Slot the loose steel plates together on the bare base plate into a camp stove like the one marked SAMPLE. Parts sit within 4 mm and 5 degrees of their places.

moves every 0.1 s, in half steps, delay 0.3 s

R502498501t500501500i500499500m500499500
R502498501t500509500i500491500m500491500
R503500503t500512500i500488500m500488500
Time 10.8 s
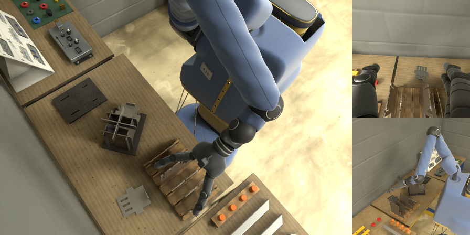C565 R518717290440564452438501578152t500408677i515590678m485590678e509593387

R503502503t500511499i500489499m500489499
Rt500508499i500490499m500490499
R503498500t500507500i500489500m500489500
Rt500506500i500488500m500488500
Rt500506500i500488500m500488500
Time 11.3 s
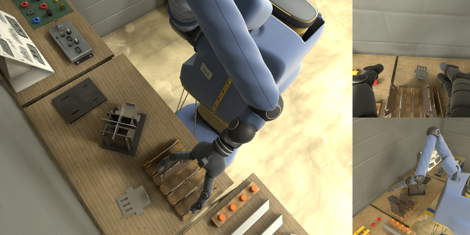C565 R518718290440564452438501578139t500418677i515580679m485580679e509593387

Rt500507500i500488500m500488500
Rt500508500i500488500m500488500
R504496501t500508500i500488500m500488500
Rt500509500i500488500m500488500
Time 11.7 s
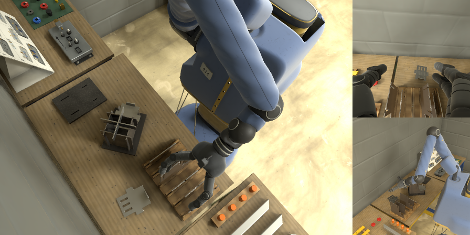C565 R518718290440564452438501578114t500428677i515565678m485565678e509593387

Rt500509500i500488500m500488500
Rt500510500i500488500m500488500
Rt500510500i500488500m500488500
Rt500510500i500488500m500488500
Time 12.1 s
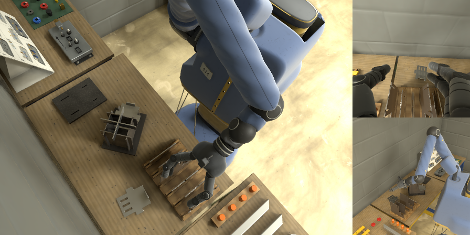C565 R518718290440564452438501578093t500436677i515552678m485552678e509593387

R503494503t500511500i500488500m500488500
R503486503t500512500i500488500m500488500e498490499
R502478501t500512500i500488500m500488500e500480497
R503470500t500512500i500495500m500495500e500470494
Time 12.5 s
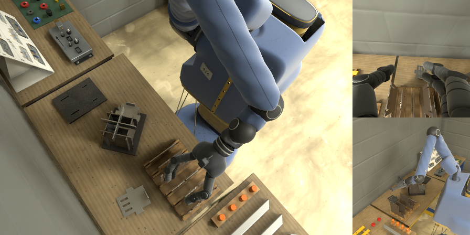C565 R518718290440564452438501578064t500449677i515536678m485536678e509593387

R503462500t500512500i500495500m500495500e498464496
R503454500t500513500i500496500m500496500e497458497
R503448503t500505500i500499500m500499500e496456502
R503444503t500506498i500493498m500493498e495456506
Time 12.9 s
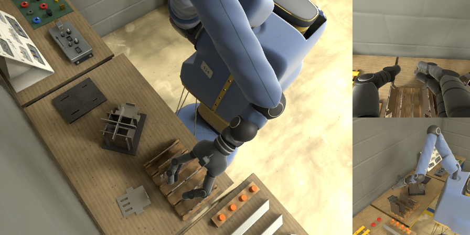C565 R518714290440564452438501578037t500464677i515523678m485523678e509589387

R502450501t500512495i500489496m500489496e496458502
R502452501t500502500i500499500m500499500e496458499
R503454500t500506499i500498500m500498500e497458497
R503454500t500509498i500495499m500495499e498458499
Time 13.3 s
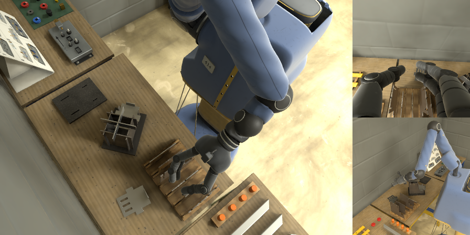C565 R518703290440564452438501578024t500474676i515520678m485520678e509579388

R503458500t500512496i500492497m500492497e498460496
R503456503t500496503i500505502m500505502e498460496
R503458503t500491504i500509503m500509503e498460496
R502454501e498458499
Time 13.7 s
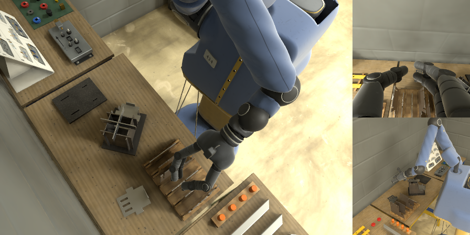C565 R518694290440564452438501578009t500483674i515514676m485514676e509570388

R503456500e498458496
R503454500e497458497
R504456501e498460496
R503454503e498458499
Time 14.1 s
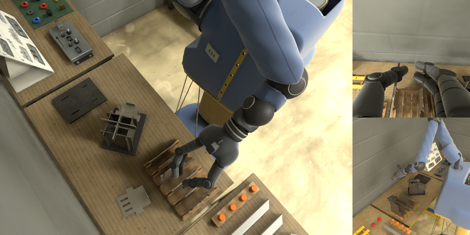C565 R518685290440564452438500578016t500480676i515518678m485518678e509561388

R502452501e498456499
R502452501e497456497
R503454500e497458497
R504458501e498460496
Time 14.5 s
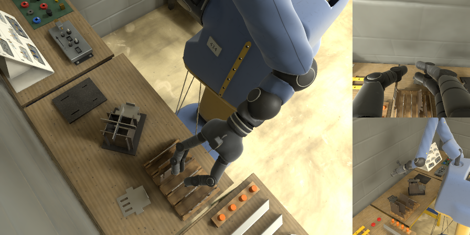C565 R518675290440564452438500578018t500479677i515520678m485520678e509552388

R504458501e498460496
R504454501e497458497
R502454501e497458497
R502452501e497458500
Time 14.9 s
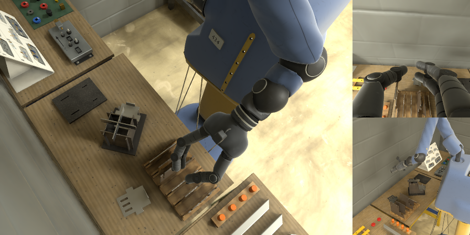C565 R518666290440564452438501578018t500479677i515520678m485520678e509542388

R502454501e498460499
R504456501e497460497
R504456501e498460496
R503458500e498460496
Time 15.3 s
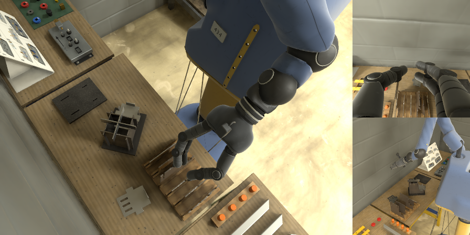C565 R518657290440564452438501578018t500479677i515520678m485520678e509533388

R503462500e500462494
R503470503e499464489
R503478503e499474492
R503486500e498488496
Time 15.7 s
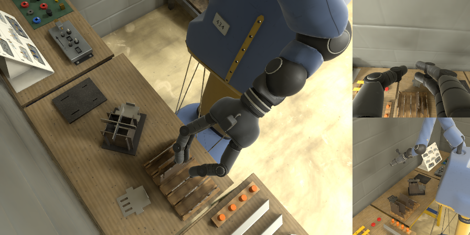C565 R518648290440564452438501578018t500479677i515520678m485520678e509524388

hold
hold
R503496503
hold
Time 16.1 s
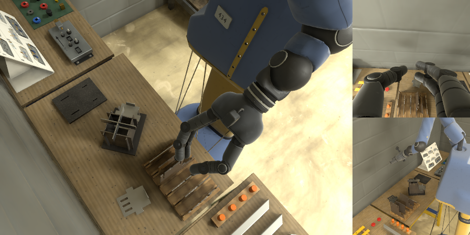C565 R518644290440564452438501578018t500479677i515520678m485520678e509518387

hold
B498501500
B492505500
B484510500
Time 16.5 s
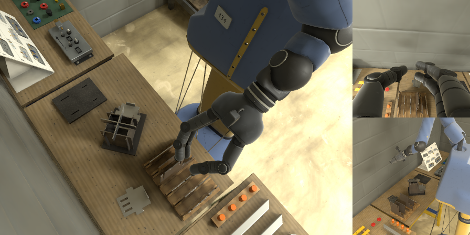C565 R518643290440564452438501578018t500479677i515520678m485520678e509518387

B475516499
B466521499
B458526499
B451530499
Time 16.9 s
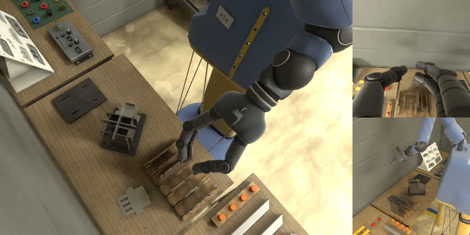C565 R521644291440564452438501578018t500479677i515520678m485520678e513518388

B446533499
B443535499
B441537499
B441537499
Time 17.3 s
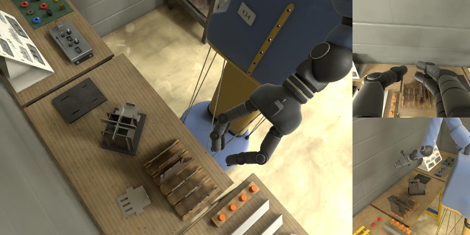C565 R541643297440564452438501578018t500479677i515520678m485520678e533518394

B443536498
B446533498
B450530499
B456527500
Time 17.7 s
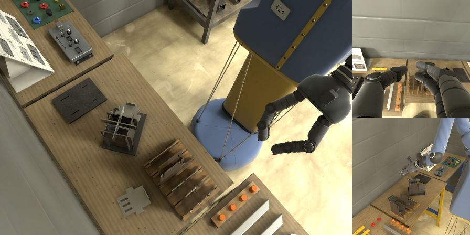C565 R568643304440564452438501579018t500479677i515520678m485520678e560518401

B464523499
B473517499
B482511500
B491506500
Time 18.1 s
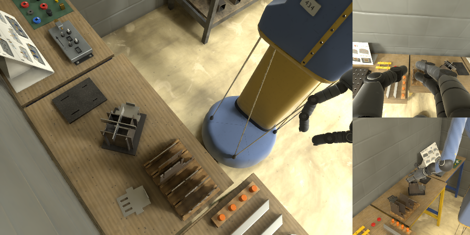C565 R592643310440564453439500579018t500479677i515520678m485520678e583519407

hold
hold
hold
hold
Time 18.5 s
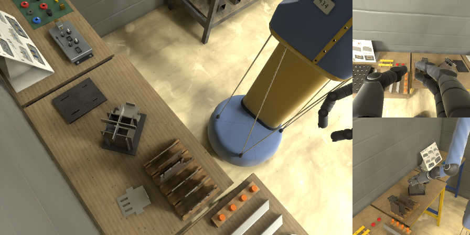C565 R602643313439564453439500579018t500479677i515520678m485520678e593519409

hold
hold
hold
hold
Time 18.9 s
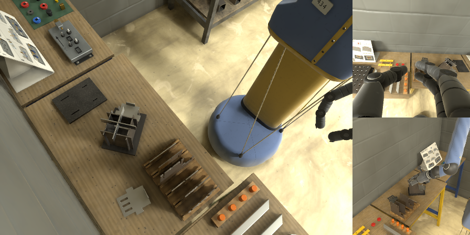C565 R601643313440564453439501579018t500479677i515520678m485520678e593518409

hold
E487488
E464468
E443450
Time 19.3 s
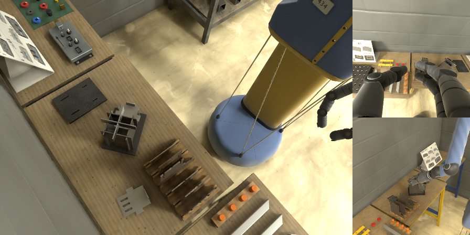C565 R601643313440564453439501579018t500479677i515520678m485520678e593518409

E440447
E458463
hold
hold
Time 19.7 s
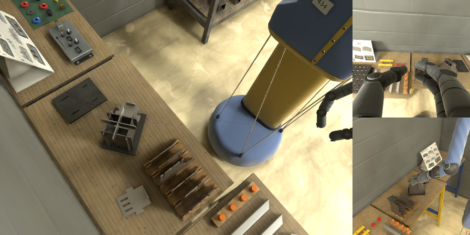C565 R601643313440564453439501579018t500479677i515520678m485520678e593518410

R504498502
hold
hold
hold
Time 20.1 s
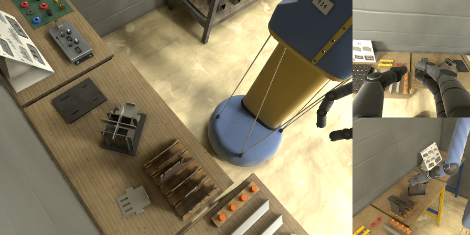C565 R601643313440564453439501579018t500479677i515520678m485520678e593518409

R493508501
R479520501
R462534501
R448544502
R432558503
R423568503501498498500e438532472
